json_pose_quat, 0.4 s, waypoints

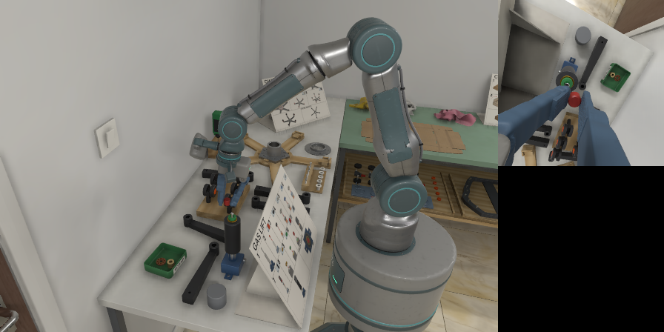R 518 -24 264, 12 -2 -99, 98 -16 13, 20. Base. Camera 446 853 908, 0 -86 -52, -100 -1 1
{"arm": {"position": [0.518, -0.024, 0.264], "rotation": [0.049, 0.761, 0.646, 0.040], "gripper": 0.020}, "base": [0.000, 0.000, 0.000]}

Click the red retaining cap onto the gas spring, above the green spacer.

{"arm": {"position": [0.503, -0.013, 0.241], "rotation": [0.046, 0.761, 0.646, 0.038], "gripper": 0.009}}
